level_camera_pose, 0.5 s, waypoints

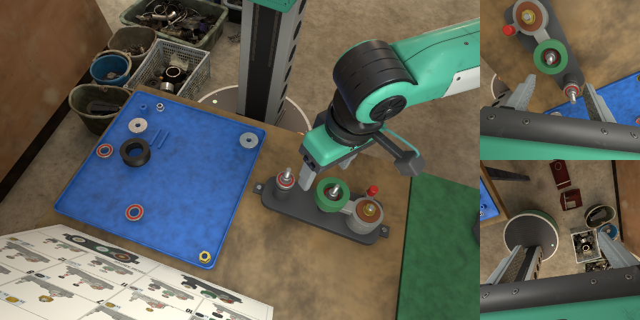R -434 311 690, 0 100 0, -90 0 45, 110. L 160 489 281, -1 100 1, -86 0 -52, 71. Camera 1472, 3 85 52, 100 -4 0
R392578422500600500410500545110 L540622320499600501414500448071

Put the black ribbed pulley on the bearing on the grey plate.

R391578422501600500410500544110 L493626335499600501414500448071
